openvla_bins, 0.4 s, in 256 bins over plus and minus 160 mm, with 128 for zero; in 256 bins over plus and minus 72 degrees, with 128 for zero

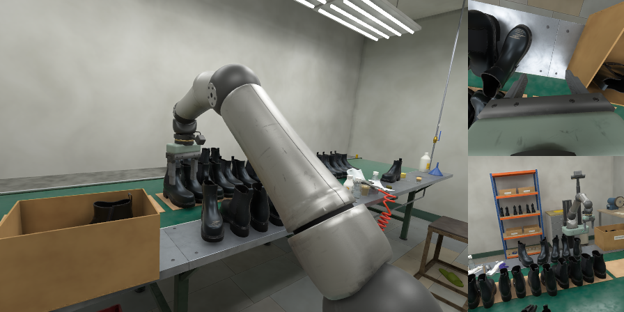R -173 77 805, -7 98 18, -64 10 -76, 78. Base. Camera 451, 6 -98 -17

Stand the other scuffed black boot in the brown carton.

194 125 165 124 178 137 182 128 128 128
